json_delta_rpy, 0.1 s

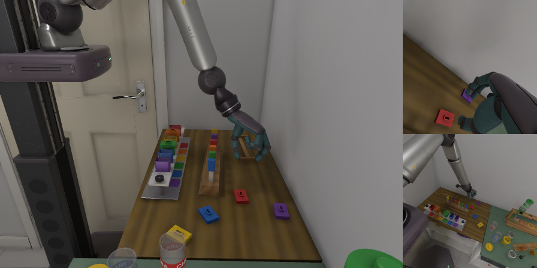R 603 -209 132, -4 -20 -98, 99 -16 -1, 43, tips 15 18 124, 24 76 126, 7 76 125, -10 40 66, -21 39 60. Camera 438 -843 493, 4 91 -42, 100 -4 1

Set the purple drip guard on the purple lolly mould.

{"arm": {"position": {"x": 16.2, "y": -18.1, "z": -11.9}, "rotation": {"roll": -0.5, "pitch": -0.1, "yaw": 0.0}}}
